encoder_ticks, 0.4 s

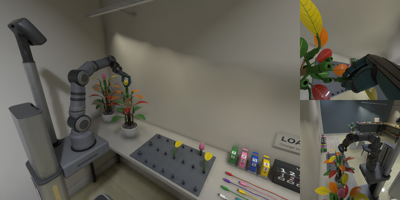R joints -2 4 14 79 -41 91 53, 446 -9 460, -21 -20 -96, 70 -71 0, 4, tips 13 29 105, 21 45 105, 5 46 105. Torso joints 580. Base. Camera -262 -802 715, 74 59 -34, 62 -78 -2
2023,2094,2210,2951,1584,3081,2655,4,13,29,105,21,45,105,5,46,105,580,0,0,2048

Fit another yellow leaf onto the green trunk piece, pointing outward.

2024,2087,2207,2997,1585,3053,2684,0,14,36,103,20,42,105,5,44,104,580,0,0,2048
